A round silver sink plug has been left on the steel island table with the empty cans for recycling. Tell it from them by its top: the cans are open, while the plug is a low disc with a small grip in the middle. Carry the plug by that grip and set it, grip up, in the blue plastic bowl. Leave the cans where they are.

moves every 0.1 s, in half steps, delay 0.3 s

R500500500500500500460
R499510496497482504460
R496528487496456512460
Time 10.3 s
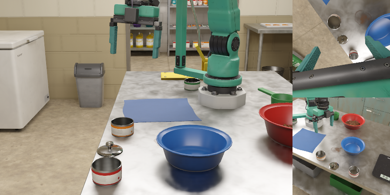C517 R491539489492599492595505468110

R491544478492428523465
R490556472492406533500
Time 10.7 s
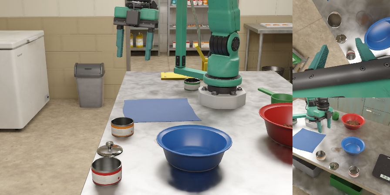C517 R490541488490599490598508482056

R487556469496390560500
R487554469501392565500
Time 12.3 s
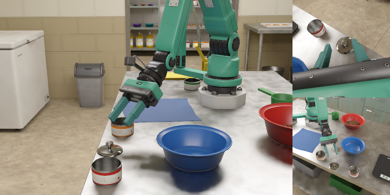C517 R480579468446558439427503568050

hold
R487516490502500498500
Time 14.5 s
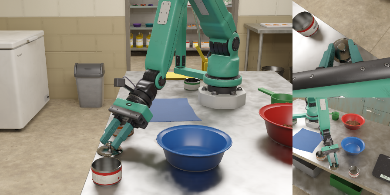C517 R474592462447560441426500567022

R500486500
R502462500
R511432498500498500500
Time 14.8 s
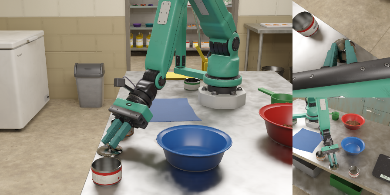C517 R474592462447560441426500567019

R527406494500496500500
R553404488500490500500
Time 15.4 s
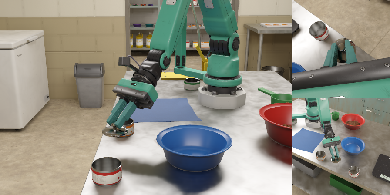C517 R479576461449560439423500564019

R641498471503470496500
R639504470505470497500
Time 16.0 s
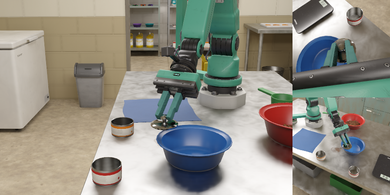C517 R512571454465562430410500544019

R538506492
R517502497
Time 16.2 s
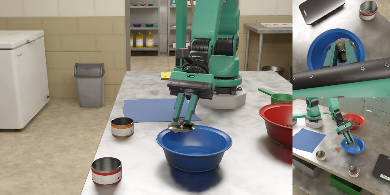C517 R522572452471564429407500537019

hold
hold
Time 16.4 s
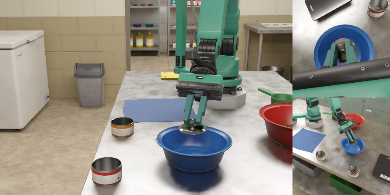C517 R527573451475564428406500533019

hold
R496520497
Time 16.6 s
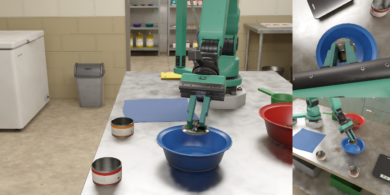C517 R528573451475564428405500532019

R493542493
R493560493
R495566493
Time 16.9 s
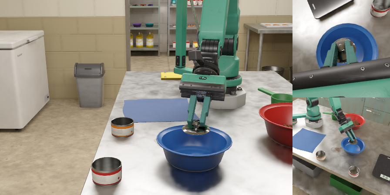C517 R528573451475564428405500532019

R497562495500500500500
R496556497
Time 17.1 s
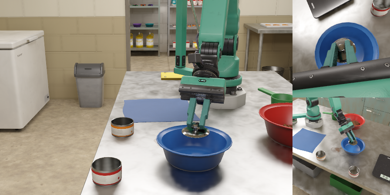C517 R528577450475564428405500532019

R498544500
R500532500
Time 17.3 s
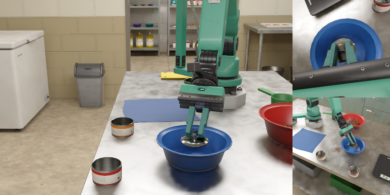C517 R528583449475564428405500532019

R500518500
hold
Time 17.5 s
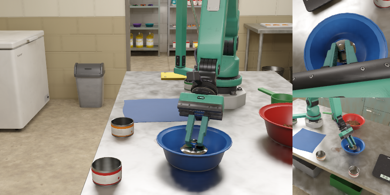C517 R527587449475564428405500532019

hold
hold
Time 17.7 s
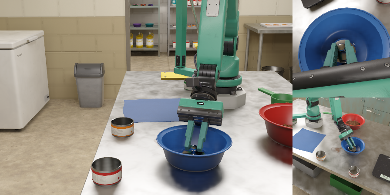C517 R527590449475564428405500532019

R500502500500500500531
hold
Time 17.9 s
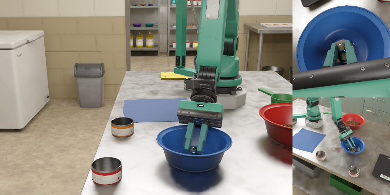C517 R527590449475564428405500532019

hold
hold
hold
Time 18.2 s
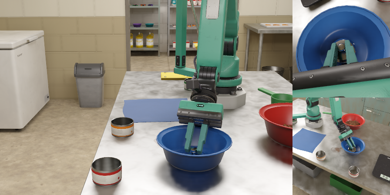C517 R527591449475564427405500532022

hold
R500486500
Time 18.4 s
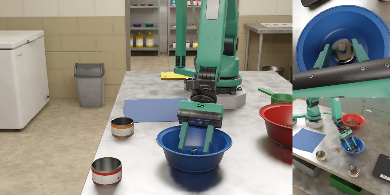C517 R527591449475564428405500532050

R500462500
R501430504
R501402506498500500500
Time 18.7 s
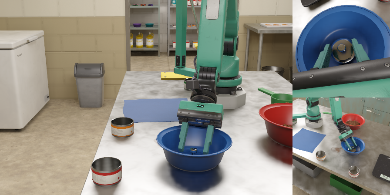C517 R527591449475564428405500532050

R505388517494500501500
R511388530489500502500
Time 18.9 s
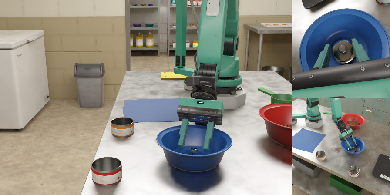C517 R527585449475564428405500532050

R514410541487500504500
R515438545
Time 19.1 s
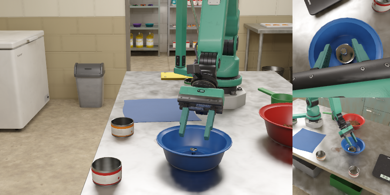C517 R527578450475564427405500533050

R512466536493500503500
hold
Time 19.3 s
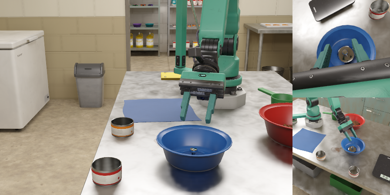C517 R529567454474560425405500533050

hold
hold
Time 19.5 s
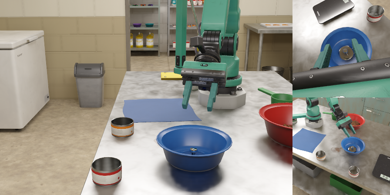C517 R530564456474559423405500533050

hold
hold
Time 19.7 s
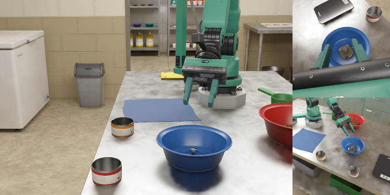C517 R530563458473558423405500533050

hold
hold
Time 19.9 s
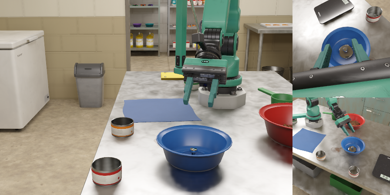C517 R530563458473558423405500533050

hold
hold
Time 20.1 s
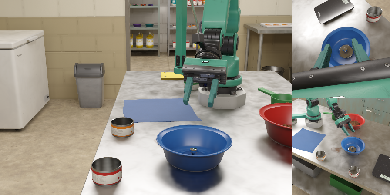C517 R530563458473558423405500533050

hold
hold
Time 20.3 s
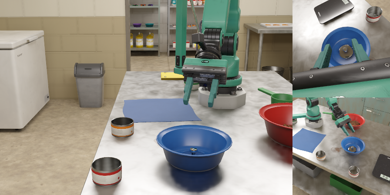C517 R530563458473558423405500533050

hold
hold
